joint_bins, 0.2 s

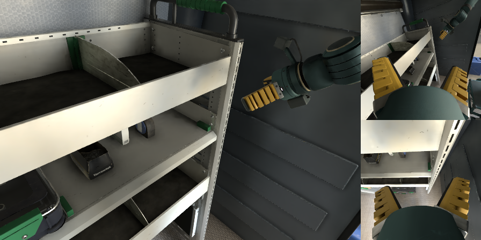R joints 46 14 55 133 59 -27 98, 537 -185 1018, 77 5 -63, 11 -99 6, 87. L joints 48 10 6 105 64 91 27, 458 356 1139, 45 -89 -7, -82 -38 -42, 87. Torso joints 30. Camera 322 317 1261, 57 -62 -54, -71 -70 5

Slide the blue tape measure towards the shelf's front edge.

100 140 109 126 121 115 139 255 128 128 128 128 128 128 128 255 128
